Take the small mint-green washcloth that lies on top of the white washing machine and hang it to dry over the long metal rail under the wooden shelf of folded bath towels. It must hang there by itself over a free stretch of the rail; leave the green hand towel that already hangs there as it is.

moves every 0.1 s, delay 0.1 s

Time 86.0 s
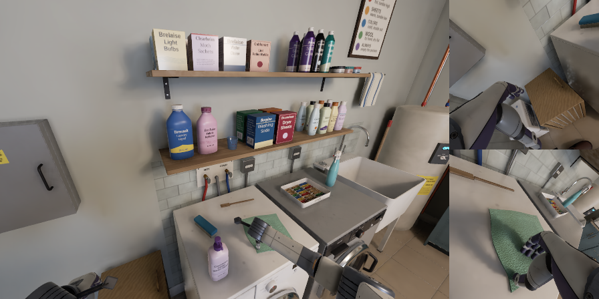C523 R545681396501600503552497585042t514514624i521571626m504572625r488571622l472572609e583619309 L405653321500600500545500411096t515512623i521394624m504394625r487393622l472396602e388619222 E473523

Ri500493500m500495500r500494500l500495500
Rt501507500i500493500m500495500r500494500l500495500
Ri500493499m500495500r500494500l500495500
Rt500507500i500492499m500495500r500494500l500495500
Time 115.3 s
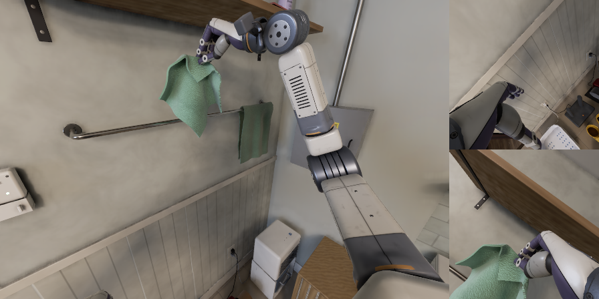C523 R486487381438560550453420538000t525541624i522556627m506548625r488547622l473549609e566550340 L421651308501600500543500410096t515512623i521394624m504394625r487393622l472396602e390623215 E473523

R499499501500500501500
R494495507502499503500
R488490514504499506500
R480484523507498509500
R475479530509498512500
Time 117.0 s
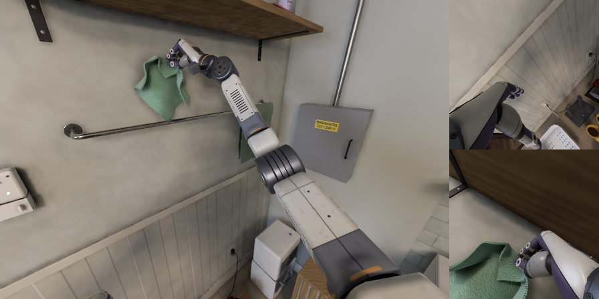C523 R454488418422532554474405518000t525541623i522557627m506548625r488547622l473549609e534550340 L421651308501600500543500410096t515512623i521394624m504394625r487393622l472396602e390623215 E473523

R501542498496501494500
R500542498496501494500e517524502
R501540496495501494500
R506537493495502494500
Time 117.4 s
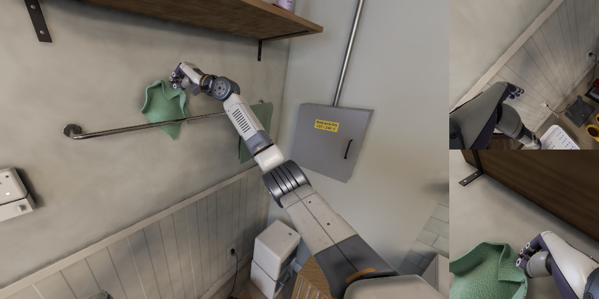C523 R455509417427543553466410526000t525541623i522557627m506548625r488547622l473549609e542564342 L421652308501600500543500410096t515512623i521394624m504394625r487393622l472396602e391623215 E473523

R511527487496503495500
R514518483497504495500
R516511481497504496500
R516509480497504497500
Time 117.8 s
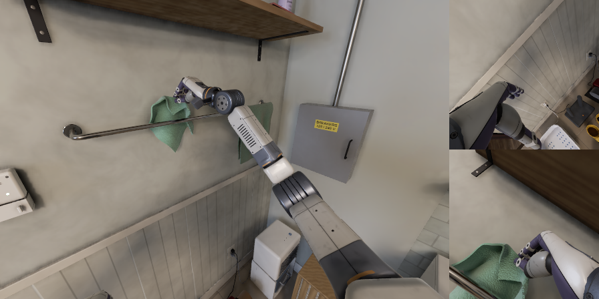C523 R459517412432549554462413531000t525541624i522556627m506548625r488547622l473549609e548570342 L421652308501600500543500410096t515512623i521394624m504394625r487393622l472396602e390623215 E473523

R515509481498504498500
R513511483499504498500
R512513486499504498500
R510515487499503499500
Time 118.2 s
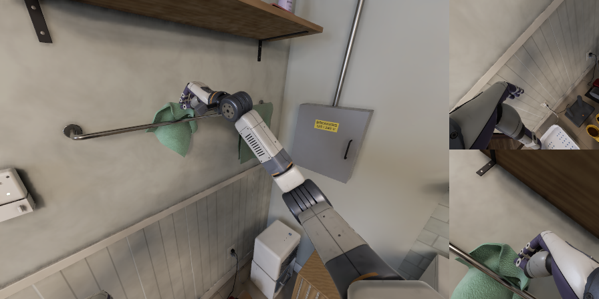C523 R466522404437553557461415536000t525541624i522556627m506548625r488547622l473549609e556577340 L421652308501600500543500410096t515512623i521394624m504394625r487393622l472396602e390623215 E473523

R509517488499503499500
R508518489500502500500
R507518492500502500500
R506518493500502500500
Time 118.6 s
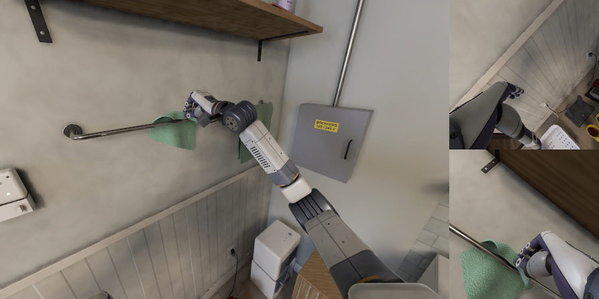C523 R470530399440553559462415538000t525541624i522556627m506548625r488547622l473549609e561584338 L421652308501600500543500410096t515512623i521394624m504394625r487393622l472396602e391623215 E473523

R504518495500502500500
R502519497501502500500
R500518500501502501500
R498516501
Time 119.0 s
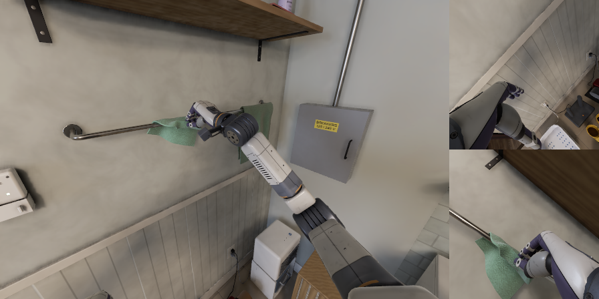C523 R471536398441553561464415538000t525541624i522556627m506548625r488547622l473549609e563589336 L421652308501600500543500410096t515512623i521394624m504394625r487393622l472396602e390623215 E473523

R497515503
R497514503501501500500e501508497
R496514504e500509497
R496514504501501501500e499509497
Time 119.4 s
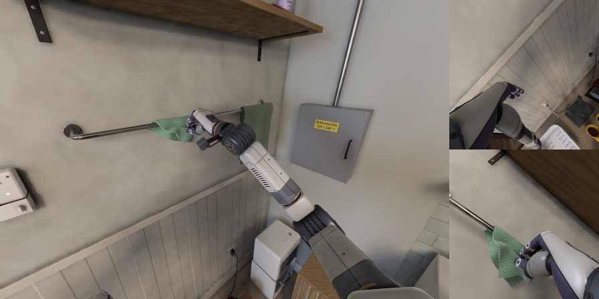C523 R470542399442552563465414538000t525541624i522556627m506548625r488547622l473549609e563593335 L421651308501600500543500410096t515512623i521394624m504394625r487393622l472396602e390623215 E473523

R496513505
R496514505500501501500
R496513504
R496512504501501500500
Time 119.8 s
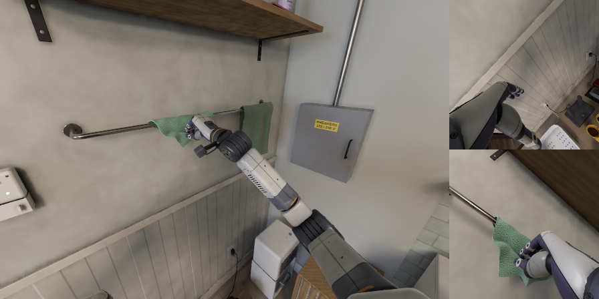C523 R468548401442550564466414538000t525541624i522556627m506548625r488547622l473549609e562597333 L421651308501600500543500410096t515512623i521394624m504394625r487393622l472396602e390623215 E473523

R498507503
R499503501
hold
hold
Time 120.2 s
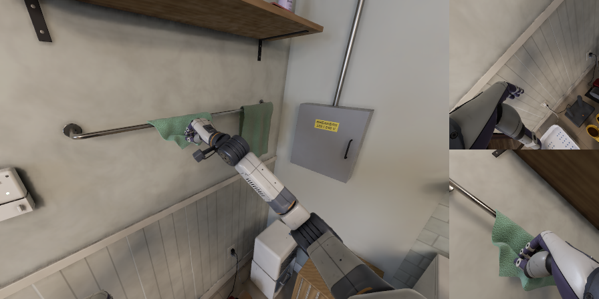C523 R468550402442550564466413537000t525541624i522556627m506548625r488547622l473549609e562598333 L421651308501600500543500410096t515512623i521394624m504394625r487393622l472396602e390623215 E473523

hold
hold
hold
hold
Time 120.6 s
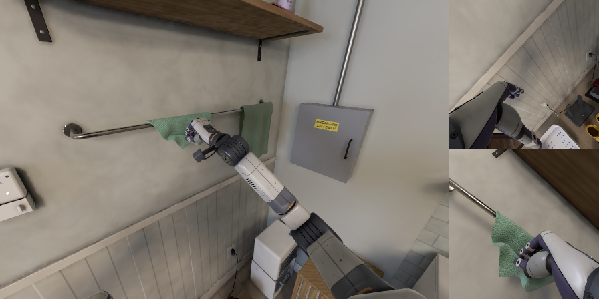C523 R468550402442550564466413537000t525541624i522556627m506548625r488547622l473549609e562598333 L421651308501600500543500410096t515512623i521394624m504394625r487393622l472396602e390623215 E473523

hold
hold
hold
hold
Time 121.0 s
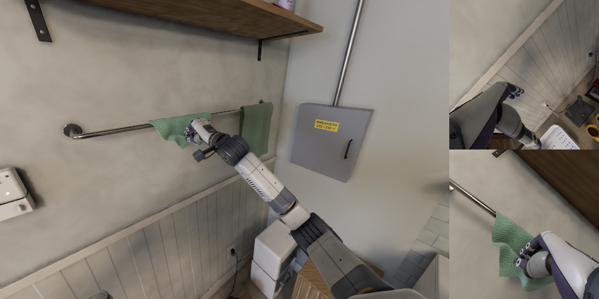C523 R468550402442550564466413537000t525541624i522556627m506548625r488547622l473549609e562598333 L421651308501600500543500410096t515512623i521394624m504394625r487393622l472396602e390623215 E473523

hold
hold
hold
hold
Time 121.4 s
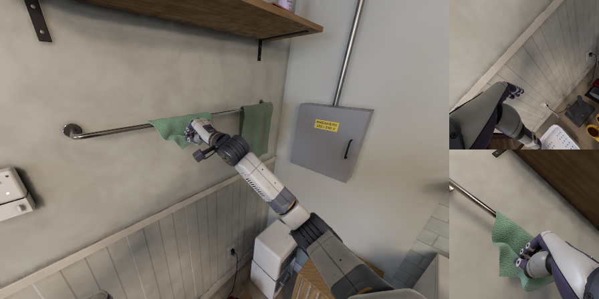C523 R468550402442550564466413537000t525541624i522556627m506548625r488547622l473549609e562598333 L421651308501600500543500410096t515512623i521394624m504394625r487393622l472396602e390623215 E473523

hold
hold
hold
hold
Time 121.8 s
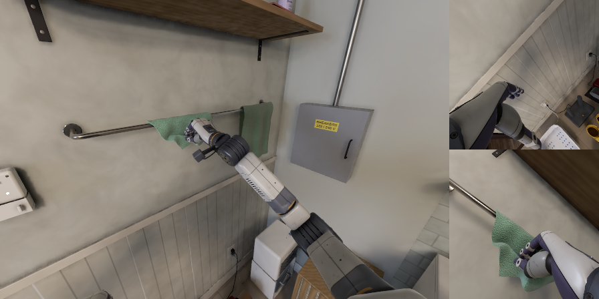C523 R468550402442550564466413537000t525541624i522556627m506548625r488547622l473549609e562598333 L421651308501600500543500410096t515512623i521394624m504394625r487393622l472396602e390623215 E473523

hold
hold
hold
hold
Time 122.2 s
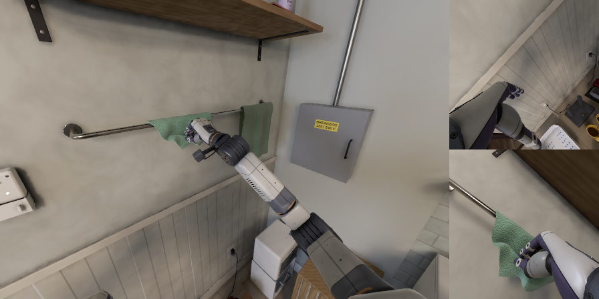C523 R468550402442550564466413537000t525541624i522556627m506548625r488547622l473549609e562598333 L421651308501600500543500410096t515512623i521394624m504394625r487393622l472396602e390623215 E473523

R502491497499499500500
R504481494499498500500
R506470492499497499500
R506467491499496499500
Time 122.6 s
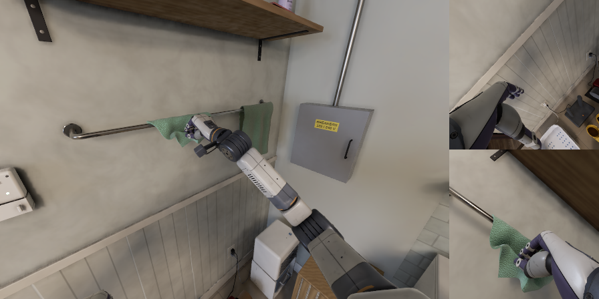C523 R469543400441551562465414537000t525541624i522556627m506548625r488547622l473549609e563594334 L421651308501600500543500410096t515512623i521394624m504394625r487393622l472396602e390623215 E473523

R505463492499496499500
R503464494499495500500
R500462498500495500500
R497463501500494500500
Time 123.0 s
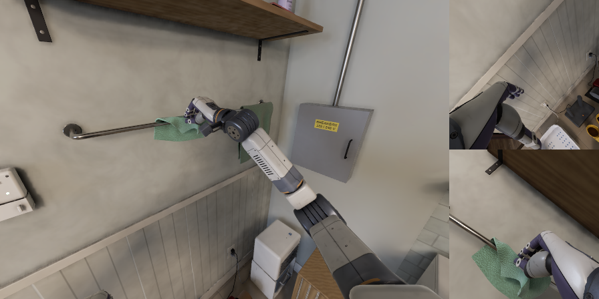C523 R470530397438552558462415536000t525541624i522556627m506548625r488547622l473549609e564586337 L421651308501600500543500410096t515512623i521394624m504394625r487393622l472396602e390623215 E473523

R493464504501494501500
R490465507501494501500
R487468511501494501500
R485470513501494501500
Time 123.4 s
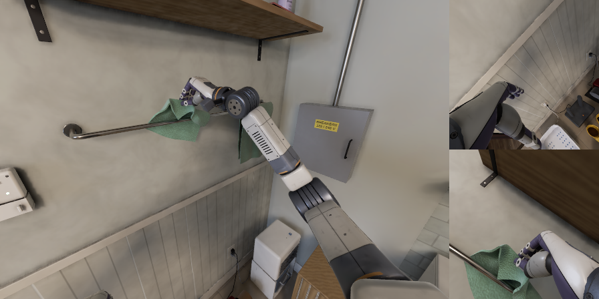C523 R466514400432551552460414531000t525541624i522556627m506548625r488547622l473549609e557571341 L421651308501600500543500410096t515512623i521394624m504394625r487393622l472396602e390623215 E473523

R482476516501495501500
R480480519500495501500
R478487521500496501500
R478493522500496500500
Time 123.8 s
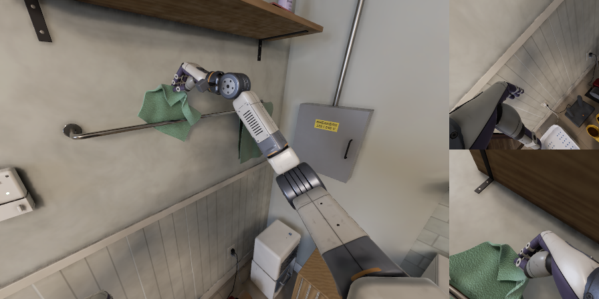C523 R458505407428550547458414528000t525541624i522556627m506548625r488547622l473549609e547562342 L421651308501600500543500410096t515512623i521394624m504394625r487393622l472396602e390623215 E473523

R480503521500497499500
R483511518499498498500
R490520511498500497500
R496524504497501496500
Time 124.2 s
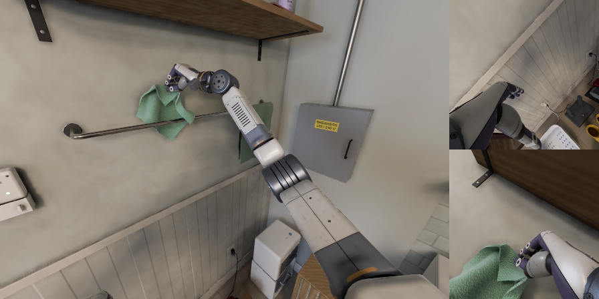C523 R451508414427552544456415528000t525541624i522556627m506548625r488547622l473549609e539558342 L421651308501600500543500410096t515512623i521394624m504394625r487393622l472396602e391623215 E473523

R501527500497502495500
R502527498497502495500
R505524496498502496500
R508521493498503497500
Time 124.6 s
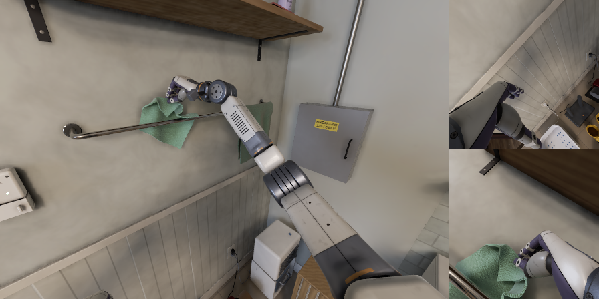C523 R451519414432559544451419532000t525541624i522556627m506548625r488547622l473549609e541562342 L421651308501600500543500410096t515512623i521394624m504394625r487393622l472396602e390623215 E473523

R512513490499504498500e522512500
R515506487499504499500
R517502486500504500500
R517503487500504501500
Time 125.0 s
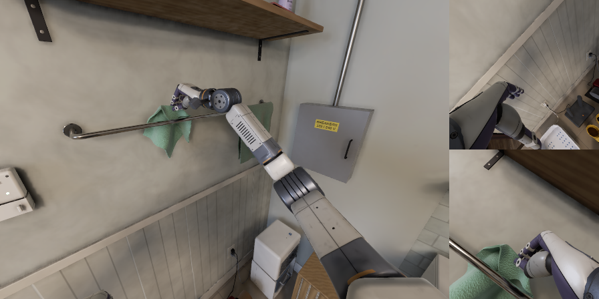C523 R457524409436561547451421536000t525541624i522556627m506548625r488547622l473549609e550568342 L421651308501600500543500410096t515512623i521394624m504394625r487393622l472396602e390623215 E473523

R515505488501504501500
R514508489501504501500
R513511490501504501500
R512513492501504502500
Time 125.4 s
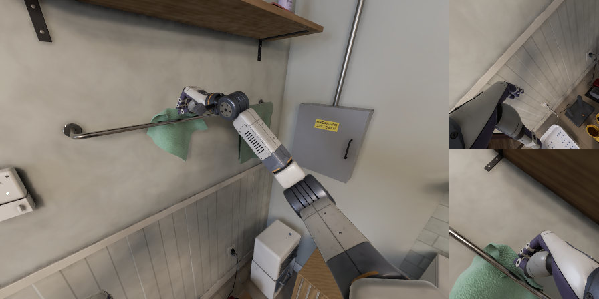C523 R464527404438559552455419538000t525541624i522556627m506548625r488547622l473549609e558574341 L421651308501600500543500410096t515512623i521394624m504394625r487393622l472396602e391623215 E473523

R510515493502504502500
R509516495502503502500
R508517496501503502500
R506517498501503502500
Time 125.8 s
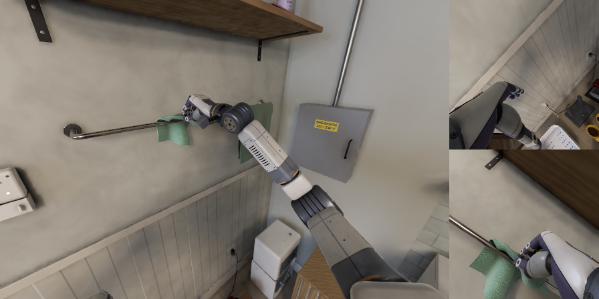C523 R467532402439556556459417538000t525540624i522556627m506548625r488547622l473549609e561580339 L421651308501600500543500410096t515512623i521394624m504394625r487393622l472396602e390623216 E473523

R503516499502503502500
R501515500502502502500
R500513501502502501500
R500512502502502501500
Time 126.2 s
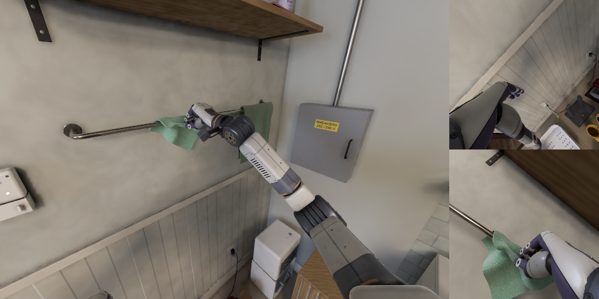C523 R469539402440552560463415537000t525540624i522556627m506548625r488547622l473549609e564588337 L421651308501600500543500410096t515512623i521394624m504394625r487393622l472396602e390623215 E473523

R499512503502502502500
R499512503
hold
hold
